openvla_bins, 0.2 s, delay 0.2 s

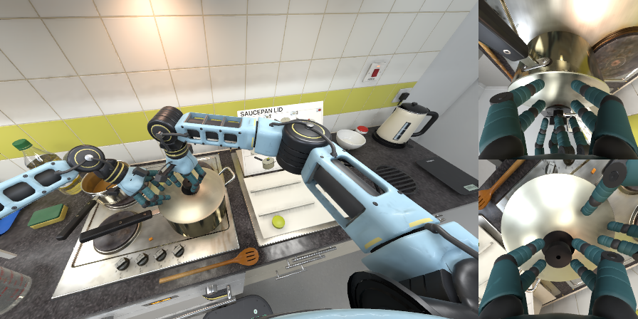R -167 75 530, 0 71 71, -93 -25 25, 38, tips 19 -27 131, 19 27 131, -19 27 131, -19 -27 131. L -254 110 535, 55 49 67, -23 -69 69, 37, tips 18 26 130, 19 -28 130, -19 -28 131, -19 28 131. Base. Camera 621, 0 -71 -71

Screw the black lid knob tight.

128 127 128 128 127 127 87 128 128 128 128 128 128 128 128 128 128 128 128 128 128 128 128 128 128 94 128 128 128 128 128 128 128 128 128 128 128 128 128 128 128
